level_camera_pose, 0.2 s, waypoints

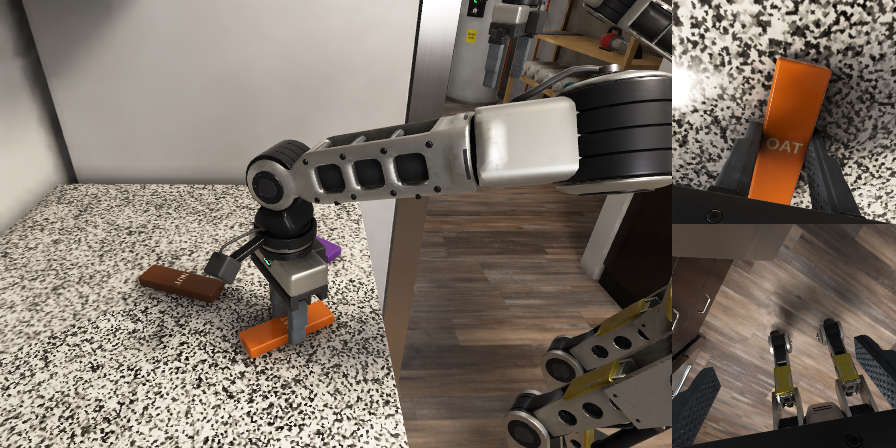R 323 175 841, 0 100 0, 67 0 74, 110. L -48 400 407, 0 100 0, -54 0 84, 35. Camera 416, 2 52 85, 100 -3 0
R581544460500600500567500574110 L488600352500600500446500584035

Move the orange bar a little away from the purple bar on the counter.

L488596352500600500446500584025
